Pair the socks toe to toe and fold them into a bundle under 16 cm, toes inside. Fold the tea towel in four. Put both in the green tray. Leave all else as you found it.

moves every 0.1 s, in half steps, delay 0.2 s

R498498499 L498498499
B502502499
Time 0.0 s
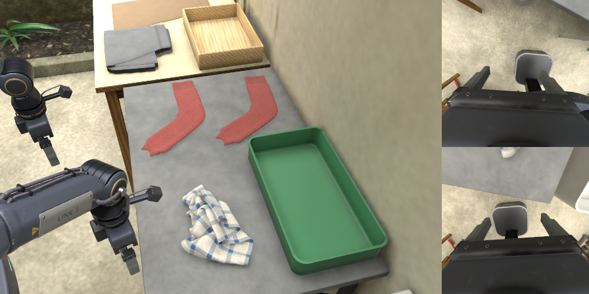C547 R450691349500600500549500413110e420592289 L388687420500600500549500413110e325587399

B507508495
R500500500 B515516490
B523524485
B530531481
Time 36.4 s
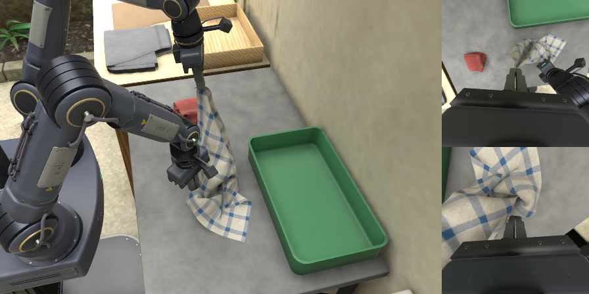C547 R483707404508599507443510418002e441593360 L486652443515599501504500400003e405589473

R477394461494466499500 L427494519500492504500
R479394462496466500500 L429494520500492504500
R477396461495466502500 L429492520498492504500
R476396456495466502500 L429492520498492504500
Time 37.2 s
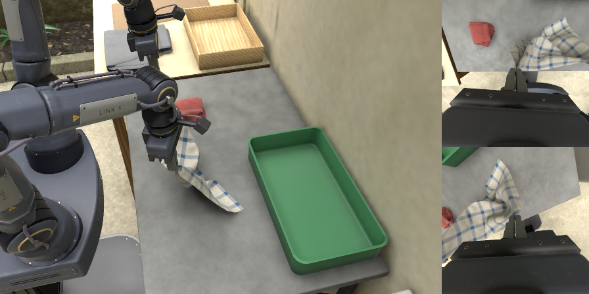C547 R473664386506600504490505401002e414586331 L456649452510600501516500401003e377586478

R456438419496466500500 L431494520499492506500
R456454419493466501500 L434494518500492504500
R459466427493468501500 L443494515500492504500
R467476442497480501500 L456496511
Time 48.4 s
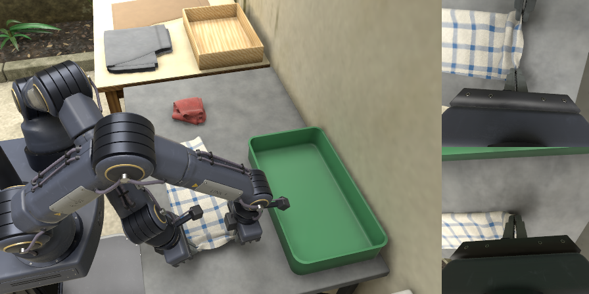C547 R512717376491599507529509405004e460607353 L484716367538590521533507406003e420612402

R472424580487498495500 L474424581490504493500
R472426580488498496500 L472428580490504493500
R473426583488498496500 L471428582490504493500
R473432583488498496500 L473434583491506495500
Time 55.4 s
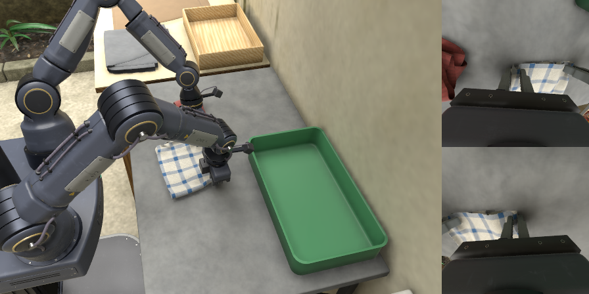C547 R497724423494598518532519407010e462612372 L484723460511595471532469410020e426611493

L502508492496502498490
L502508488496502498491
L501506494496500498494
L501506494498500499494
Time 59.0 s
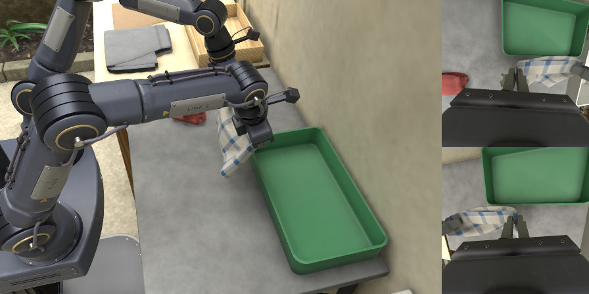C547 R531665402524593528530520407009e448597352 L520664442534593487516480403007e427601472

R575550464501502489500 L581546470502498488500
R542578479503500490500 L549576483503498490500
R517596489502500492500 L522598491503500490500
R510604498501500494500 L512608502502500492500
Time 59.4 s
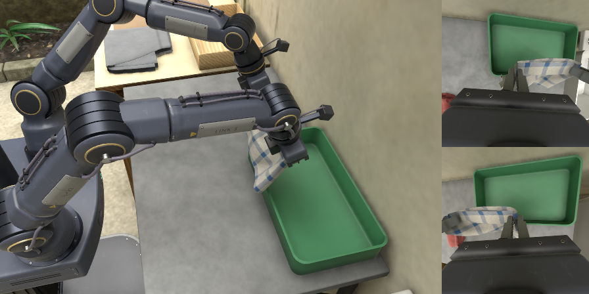C547 R548672395531590529531519407009e458604351 L538671434541591489516481403007e440611464

R519600507501500494500 L518606509501500494500
R536598512 L537602515
R553590514 L554594517
R566582516 L565586518501500498500
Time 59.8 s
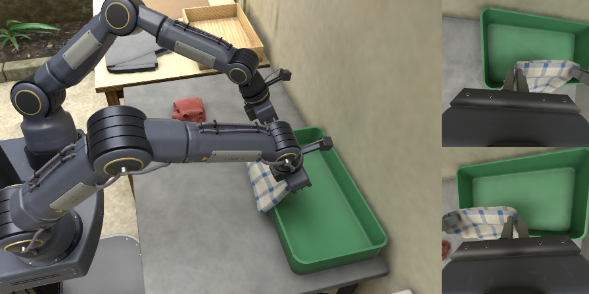C547 R552693395535589530532519407009e465612352 L542693434544589489515481403007e446619464

R566574516 L567578519
R561568516 L563570517
R553558514 L556560518
R541544512 L542546515
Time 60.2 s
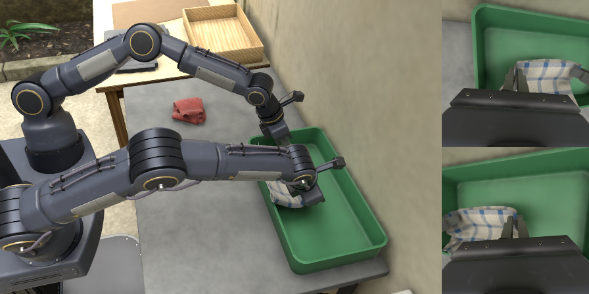C547 R568713398535589530532519407009e477632358 L558712438545589490514481403007e457640460

R529532508498502499519 L528534510501500498522
R517518502496504498500 L514520507504498500500
R506504497493504496500 L501506507509496500500
R502498483488504496500 L491500518512494502500
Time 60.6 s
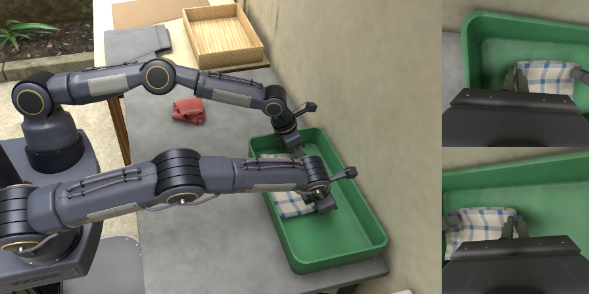C547 R575720400535589529531519407009e481645362 L565720440545589490514482403007e461658453

R504498471486506497500 L488498532512494502500
R506498467488506496500 L487498534512494502500
R505498469490506497500 L487498534511494501500
R502498479 L489498521506496501500
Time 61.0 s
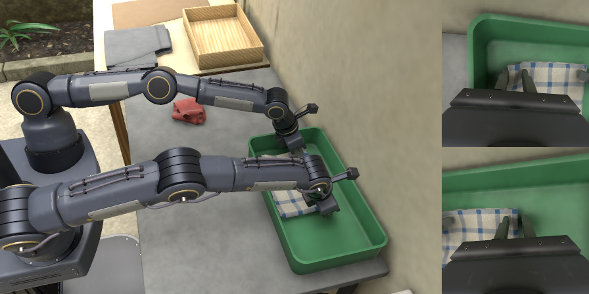C547 R576721395538590520528510404028e481644364 L564720445543590500519491402029e461656453

hold
R496498500498500499500
R496498500
hold
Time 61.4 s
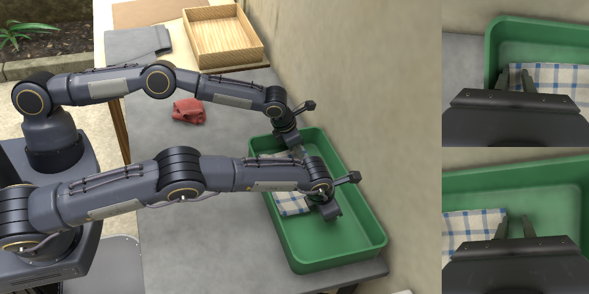C547 R577721392539590517526507404028e481644364 L564720448543590503521494402029e461655454

hold
hold
hold
R496498500 L493498501
hold
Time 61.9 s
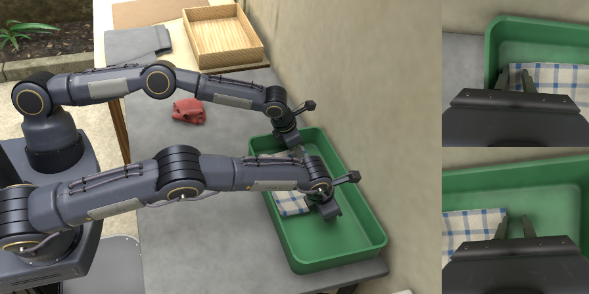C547 R577721392539590517526506404028e481643364 L564720448543590503521494402029e461655454

hold
hold
R488476498 L480464494
R476452494 L462426491
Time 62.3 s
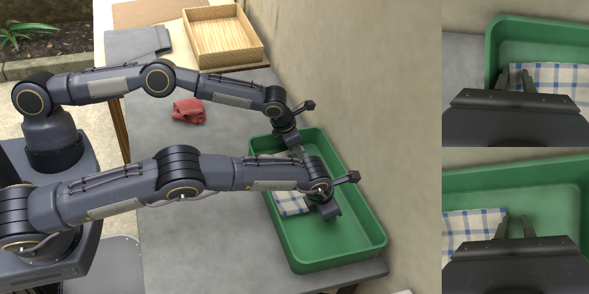C547 R577721392539590517526506404028e481643364 L563720448543590503521494402029e461654455

R465424493 L447390488e465384529
R457412491 L438386488
R454404494500492500500 L433384495500500504500
R448402500497484501500 L424390508500500509500
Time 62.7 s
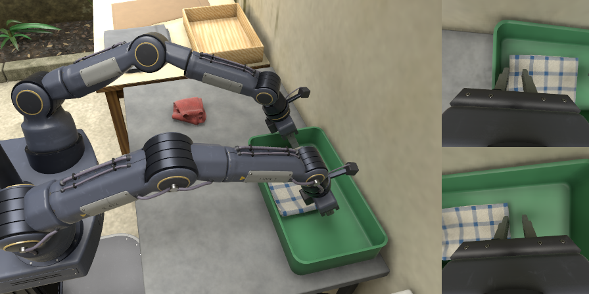C547 R571707391540590517526506404028e475629361 L554701446543590503520493402029e453631460

R437414521496476503500 L410406530499500511500
R429434546496472503500 L401426552499500511500
R423458570496468500500 L393442571498500512500
R425482583496468500510 L392456577498500512500
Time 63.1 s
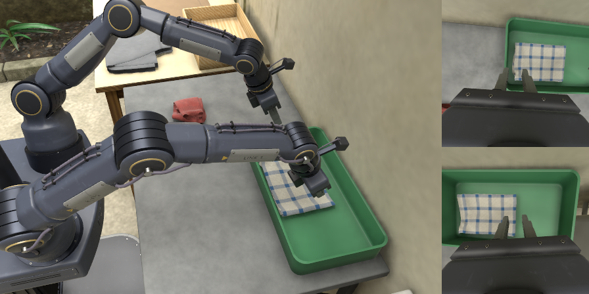C547 R558690395536591521541505409028e466614357 L536682451538592503521495402029e439611467

R429496589495470502500 L394462578498500512500
R430500592496470503518 L392462577501500512500
R427500593497468501500 L389466575501500512500
R429500589497468501516 L384474571498500512500
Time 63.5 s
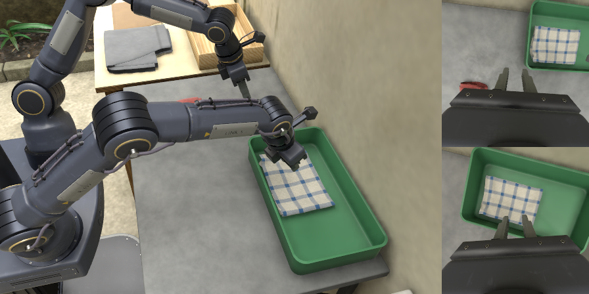C547 R544688414530592526560502420039e461608362 L514673467531595502521496402029e421599478

R429498589496468500500 L380480566498498512500
R429500589495470502509 L378486561499498511500
R429500589496470503500 L376490557501500512500
R429500589497470501508 L373490558500500513500
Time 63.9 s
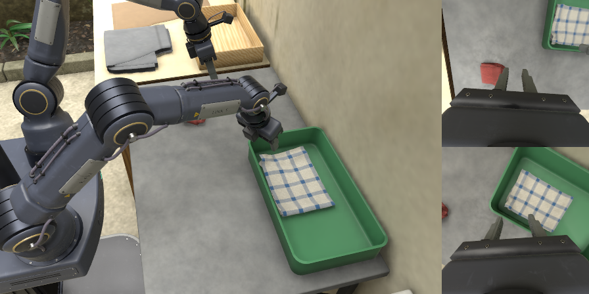C547 R527688435523593529578500438064e458607368 L487669483523597502523497403029e400592483

R429500589497468501500 L374490556498500512500
R429500589496468500508 L374492556499500511500
R431500590496470500500 L374492556499500511500
R429500589497470501509 L374492556500500513500
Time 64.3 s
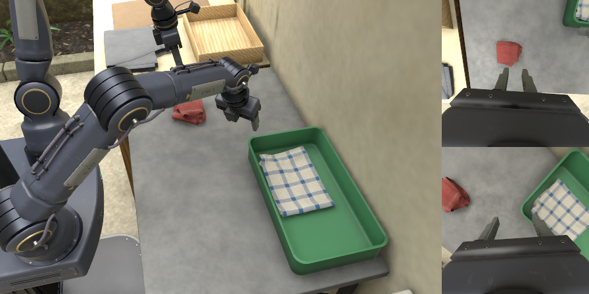C547 R513688454516594531590499457080e456608377 L461667495516599501523498403029e379588482

R429504589497468501500 L374490556500500513500
R431508586497468501508 L378490554499500511500
R429518585497470501500 L388492550499500511500
R427530579497470501509 L404492542501500512500
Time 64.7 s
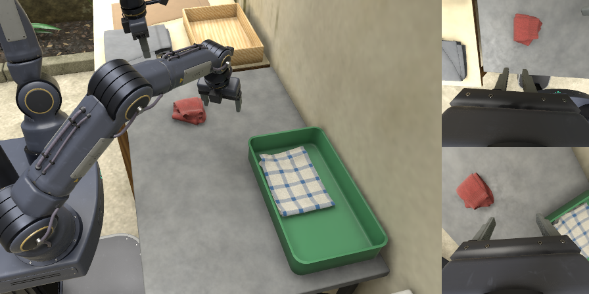C547 R498690473508595531598499479097e455613389 L435666506509600501523499403029e363587475

R427544575496468500500 L422492534500500513500
R433548569496470500503 L442494524499500511500
R437548564497470501500 L469496513
R445542555497470501500 L489498503501500503500
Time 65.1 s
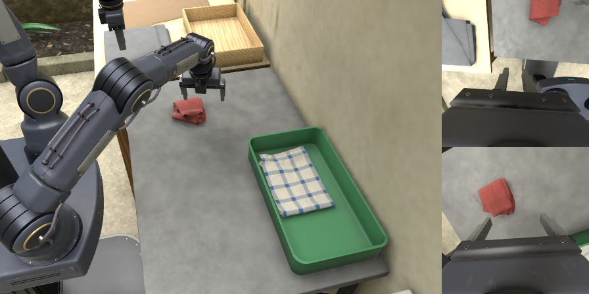C547 R485698487502596528600499498110e452621402 L422665513502600500523500403029e357587471

R456534541497468501500
R467524528497470501500
R484512514
R494502503500494500500
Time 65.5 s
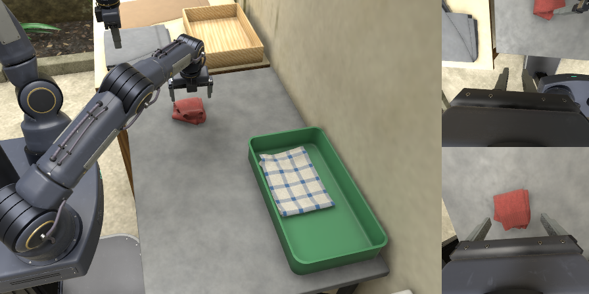C547 R475706498494597525597500522110e451631411 L420665513500600500523500403029e357587471

hold
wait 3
L499498497
R499496497 L502498496
hold
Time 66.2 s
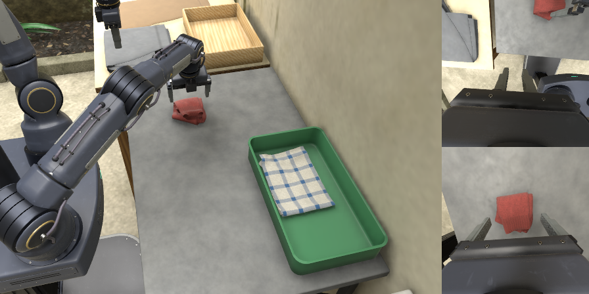C547 R475706498494597525597500523110e451632412 L420665513500600500523500403029e357587471

L499498497
R499498497
hold
R499508497
R498524499
R496540498
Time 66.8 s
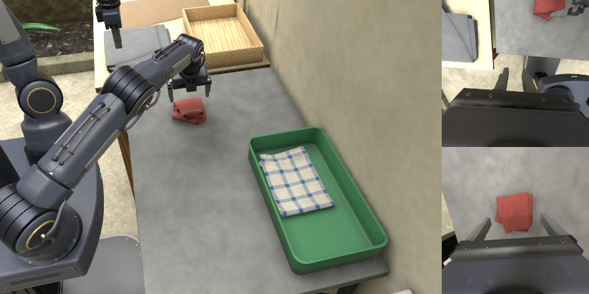C547 R475706498494597525597500523110e451632411 L421665513500600500523500403029e357587471

R496546498
R496552498
R498552499
R498544499
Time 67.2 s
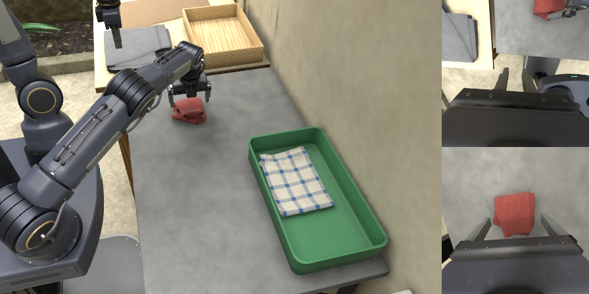C547 R475715498494597525597500523110e452636413 L421665513500600500523500403029e357587471

R498532499
R496516498500500500473
R497504501
R498500504501500498460
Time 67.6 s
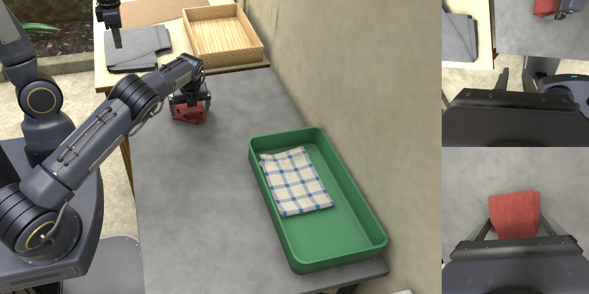C547 R475723498494597525597500523110e452640414 L421665513500600500523500403029e357587471

R496500503501500498460
R496498503500500500460
R499498502500500500460
R498500504500500500490
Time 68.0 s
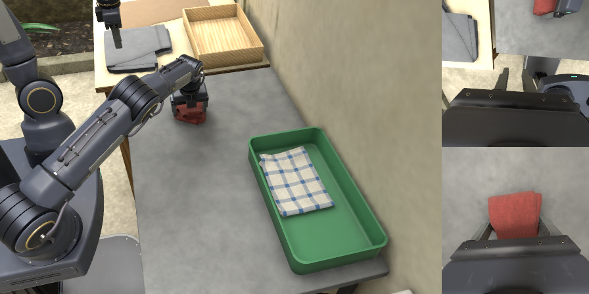C547 R474723499494597525597500523073e452641415 L421665513500600500523500403029e357587471

R496500503500500500490
R496498503500500500490
R498498504500500500490
R499498502501500498490
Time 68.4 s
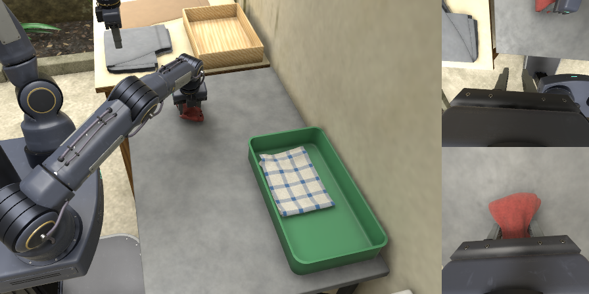C547 R474723500494597525597500523048e451642416 L421665513500600500523500403029e357587471

R498500499501500498490
R498498499500500500490
R498500499500500500490
R499500497502500501490
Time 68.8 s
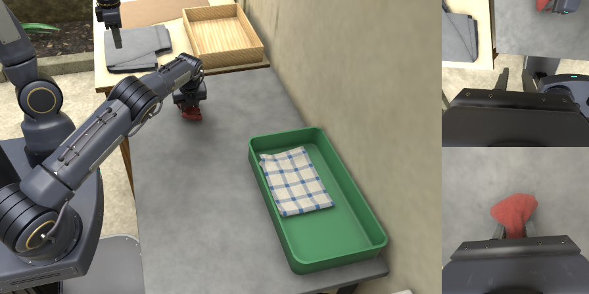C547 R474723501494597525597500523031e451643416 L421665513500600500523500403029e357587471

R499500497500500500490
R499500497500500500490
R499500497500500500490
R499500497500500500490
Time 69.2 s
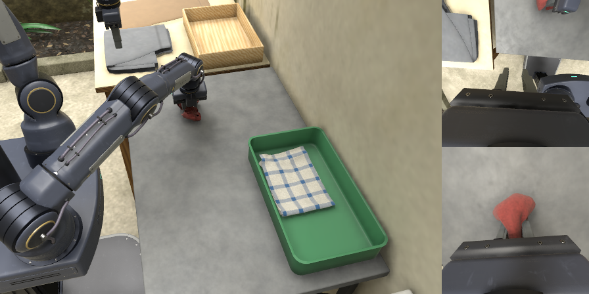C547 R474723501494597525597500524022e451643416 L421665513500600500523500403029e357587471

R499500497500500500490
hold
R501486494
R506464488
R514434478501504498500
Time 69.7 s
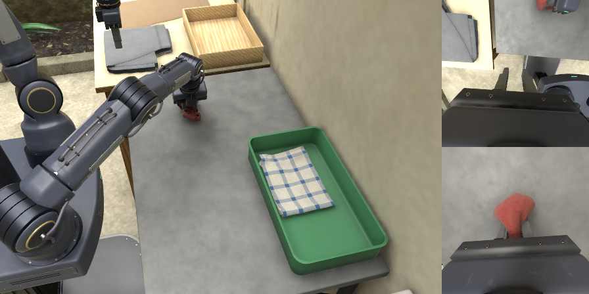C547 R474723501494597525597500524021e451642416 L421665513500600500523500403029e357587471

R520406470501510498500
R528396458502518501500
R538394448502526501500
R549408431501534498500
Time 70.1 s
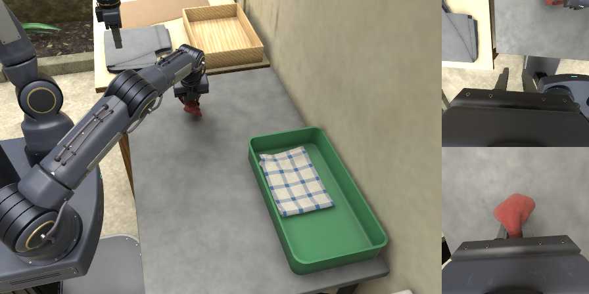C547 R479706495496596526599499517021e452630409 L421665513500600500523500403029e357587471

R559430416501536498500
R570458404503536499500
R576480397502536501500
R576494397500536500500
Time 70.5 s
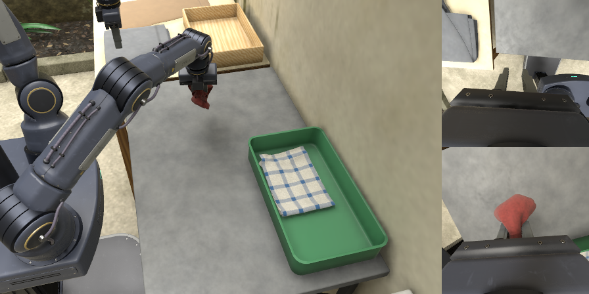C547 R491691478504596528600499492020e453616395 L421665513500600500523500403029e357587471

R576496397501538498500
R576496397501536498500
R577496396503536499500
R579496395503538499500
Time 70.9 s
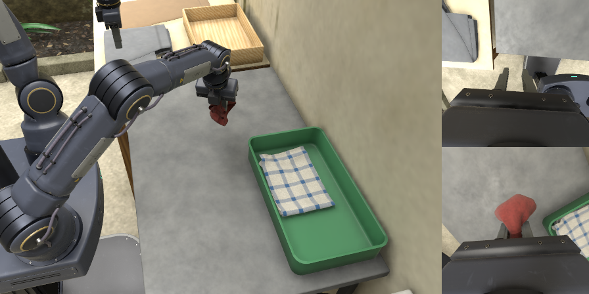C547 R505690460510596527595498470020e456610382 L421665513500600500523500403029e357587471

R575496399501536498500
R577496396501536498500
R576496397501536498500
R577496396501538498500
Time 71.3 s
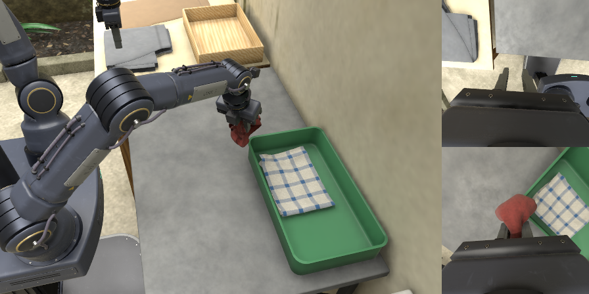C547 R522690439518595525584499446019e458608372 L421665513500600500523500403029e357587471

R578496398501538498500
R575496399504536497500
R577498396503536499500
R578496394501536498500
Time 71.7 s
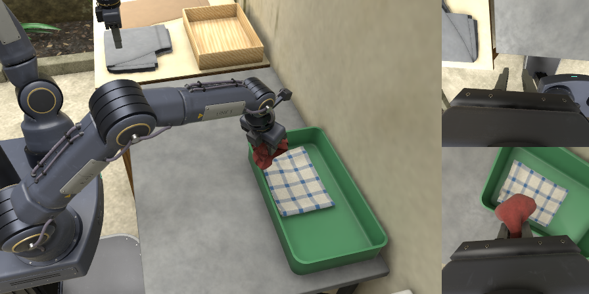C547 R540689415525595520565499424019e461609365 L421665513500600500523500403029e357587471

R578498398501536498500
R577508400502538496500
R574528401501538498500
R562554415501534498500
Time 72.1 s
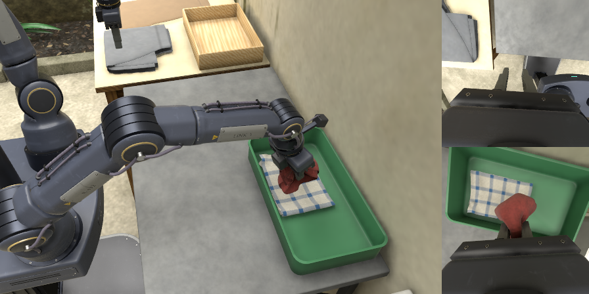C547 R555689396530594515546499411019e467615360 L421665513500600500523500403029e357587471

R547584435501528498500
R532600456502518496500
R520602470501510498500
R512582481
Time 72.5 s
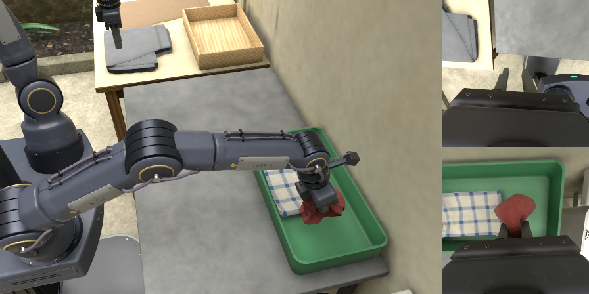C547 R567703380532594508526500403018e475627358 L421665513500600500523500403029e357587471

R506564488
R504540493500500500522
hold
R498500499501500498540
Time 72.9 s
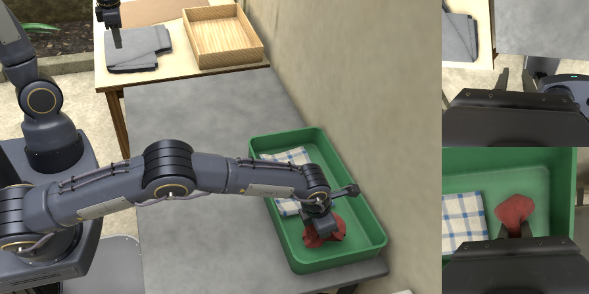C547 R570720376533594508523500403018e479636357 L421665513500600500523500403029e357587471

R497496501501500498540
R498494499500500500533
hold
hold
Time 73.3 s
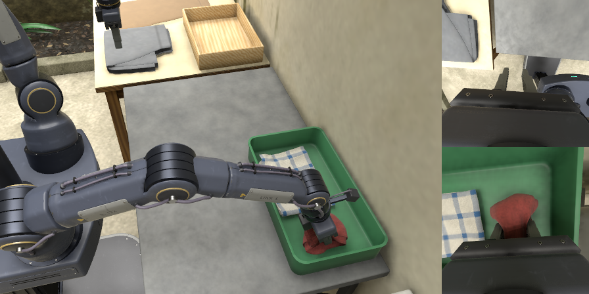C547 R570720376533594508523500403053e479635357 L421665513500600500523500403029e357587471

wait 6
R496500500
hold
R498498499
hold
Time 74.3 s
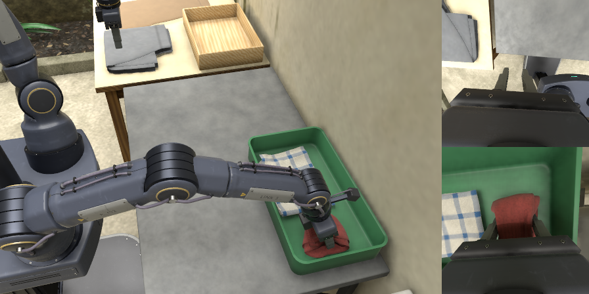C547 R569720376533594508523500403065e479635357 L421665513500600500523500403029e357587471

R498498499500500500515
R498492499
R498484499
R496460498
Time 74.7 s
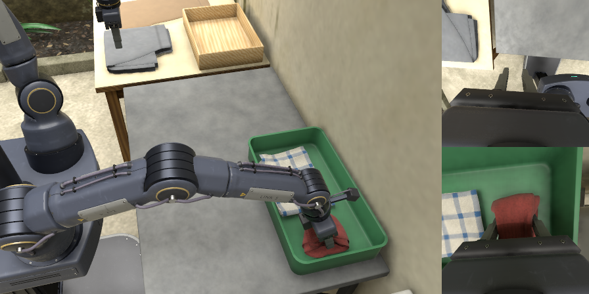C547 R569720376533594508523500403065e479635357 L421665513500600500523500403029e357587471

R494438499
R490416497
R487404495
R479396493
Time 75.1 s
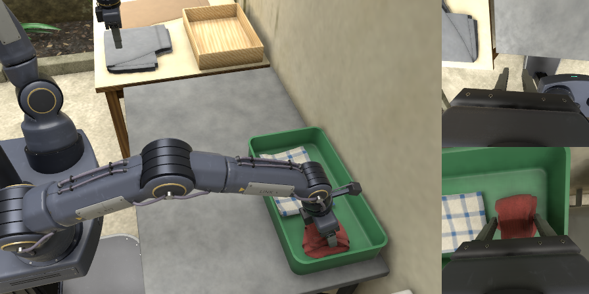C547 R569711376533594508523500403080e476629356 L421665513500600500523500403029e357587471

R464402491
R447410486
R432420483
R428438483
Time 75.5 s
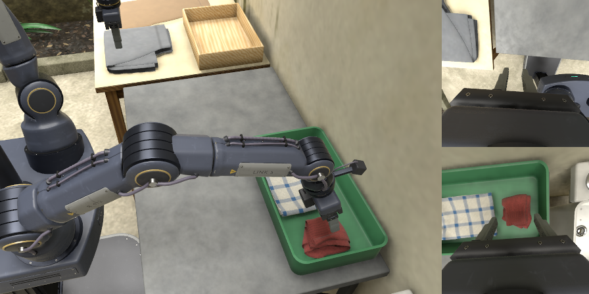C547 R564690374533594508524500403080e467615354 L421665513500600500523500403029e357587471

R432454483
R444468487
R456476489
R474486493
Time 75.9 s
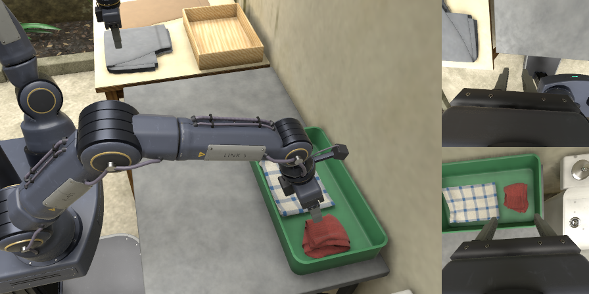C547 R548678371534594508523500403080e455602348 L421665513500600500523500403029e357587471

hold
hold
hold
hold
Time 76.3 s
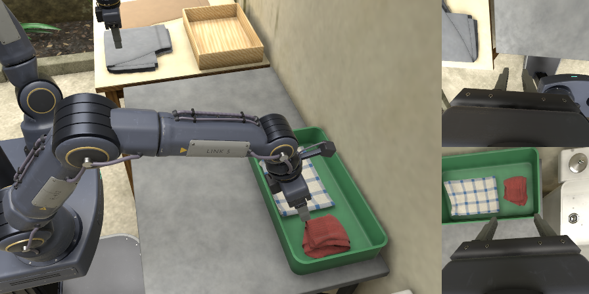C547 R545676370533594508523500403080e452600347 L421665513500600500523500403029e357587471

hold
hold
hold
hold
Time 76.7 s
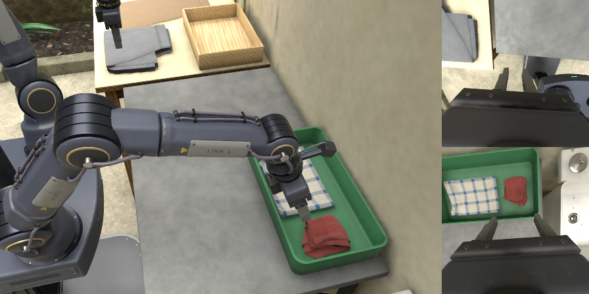C547 R545676370533594508523500403080e452600347 L421665513500600500523500403029e357587471

hold
hold
hold
hold
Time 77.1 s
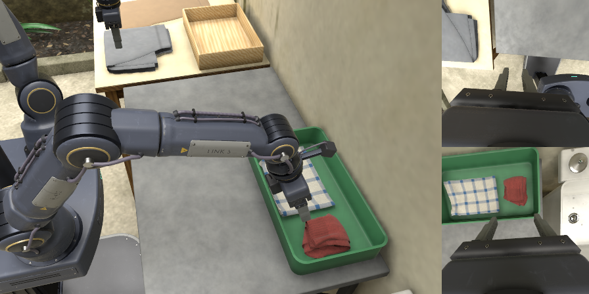C547 R545676370533594508523500403080e452600347 L421665513500600500523500403029e357587471

done
